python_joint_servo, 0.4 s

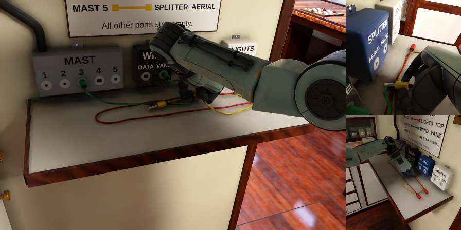R joints -7 29 63 -43 -91 129, 711 -84 13, 42 -16 -89, -40 -92 -2, 2, tips 20 39 130, 24 68 132, 8 54 75, -14 52 67. Torso joints 760. Camera 160 463 415, 65 -55 -52, -61 -79 6
arm.servo_j([-0.128, 0.506, 1.102, -0.755, -1.590, 2.250])
arm.gripper.move(0.002)
arm.move_thumb(0.020, 0.039, 0.130)
arm.move_index(0.024, 0.068, 0.132)
arm.move_middle(0.008, 0.054, 0.075)
arm.move_ring(-0.014, 0.052, 0.067)
torso.move(0.760)

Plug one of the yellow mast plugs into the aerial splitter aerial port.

arm.servo_j([-0.142, 0.443, 1.232, -0.802, -1.587, 2.272])
arm.gripper.move(0.000)
arm.move_thumb(0.023, 0.053, 0.124)
arm.move_index(0.026, 0.055, 0.125)
arm.move_middle(0.008, 0.055, 0.074)
